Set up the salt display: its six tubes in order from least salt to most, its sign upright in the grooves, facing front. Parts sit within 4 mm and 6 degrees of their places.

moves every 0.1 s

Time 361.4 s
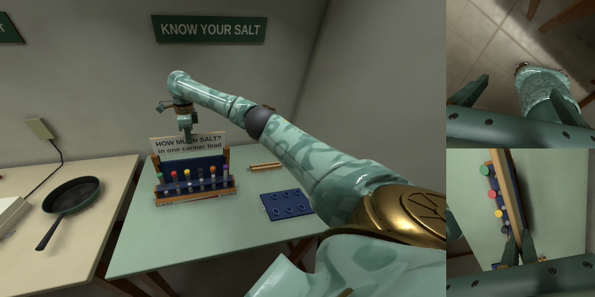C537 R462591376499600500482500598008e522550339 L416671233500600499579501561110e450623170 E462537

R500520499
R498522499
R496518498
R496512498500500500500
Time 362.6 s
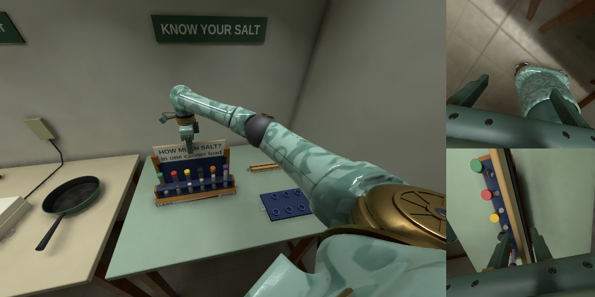C537 R462601376500600501482499598035e523556338 L416671233500600499579501561110e450623170 E462537

R500498499
R500493499
R501486500
R501473499
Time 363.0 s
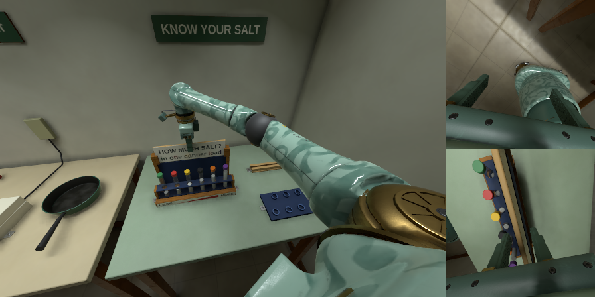C537 R462598376499600501482499598035e523554339 L416671233500600499579501561110e450623170 E462537

R501463496
R503461484
R505465471500500500540
R507471461500500500540
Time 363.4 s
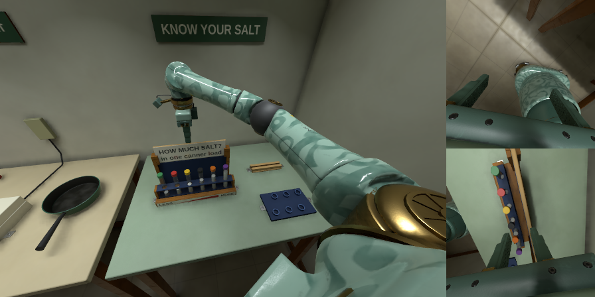C537 R463582369499600501482499598035e527546340 L416671233500600499579501561110e450623170 E462537

R509476456499500500540
R509480456499500499516
R508483461
R506487472
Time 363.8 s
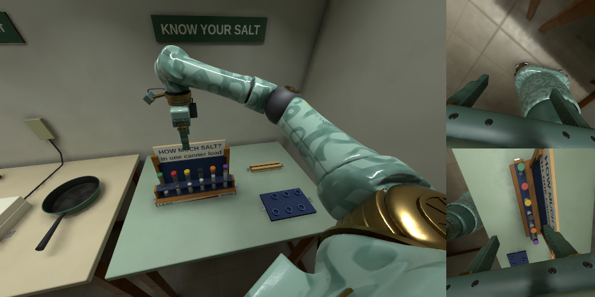C537 R466573351499600502482498598079e535538341 L416671233500600499579501561110e450623170 E462537

R503492482
R501497491
R501499497499500500500
hold
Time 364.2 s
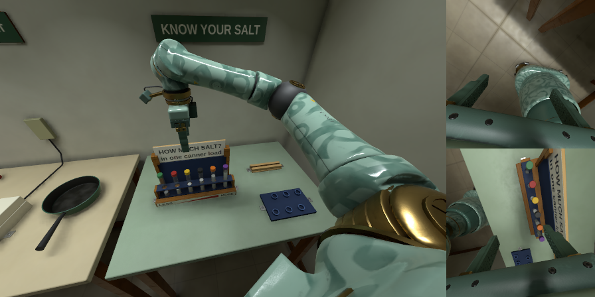C537 R467571346499600501482499598079e537536341 L416671233500600499579501561110e450623170 E462537

hold
hold
hold
hold
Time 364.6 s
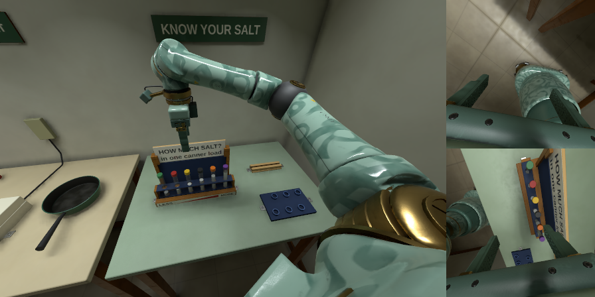C537 R467571346499600500482500598079e537536341 L416671233500600499579501561110e450623170 E462537

hold
hold
hold
hold
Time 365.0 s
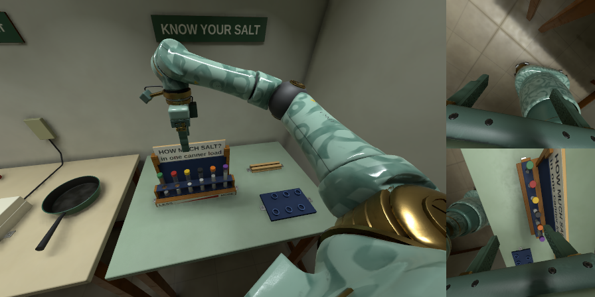C537 R467571346499600500482500598079e537536341 L416671233500600499579501561110e450623170 E462537

done
